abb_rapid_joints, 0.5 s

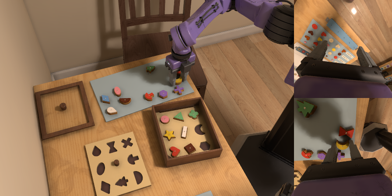R joints 112 132 68 133 -65 -118 -23, 247 -493 826, 0 0 -100, -91 41 0, 39. L joints 132 -9 36 53 9 -99 65, 581 5 1028, 0 0 -100, 0 100 0, 94. Torso joints 669. Base. Camera 921 -141 1694, -49 -36 -80, -59 80 0
T_ROB_R: MoveAbsJ [112.0,132.4,67.7,132.7,-64.9,-117.8,-23.5], vmax, fine, tool0;
T_ROB_R: g_MoveTo 39.0;
T_ROB_L: MoveAbsJ [131.6,-8.7,36.4,53.2,8.7,-98.7,64.6], vmax, fine, tool0;
T_ROB_L: g_MoveTo 94.0;
Set_torso [668.6];
Set_base [0.0,0.0,0.0];

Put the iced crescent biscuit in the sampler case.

T_ROB_R: MoveAbsJ [109.4,130.5,76.9,133.6,-54.4,-124.1,-18.4], vmax, fine, tool0;
T_ROB_R: g_MoveTo 34.3;
T_ROB_L: MoveAbsJ [131.5,-8.7,36.4,53.1,8.7,-98.7,64.6], vmax, fine, tool0;
Set_base [0.2,0.0,0.0];
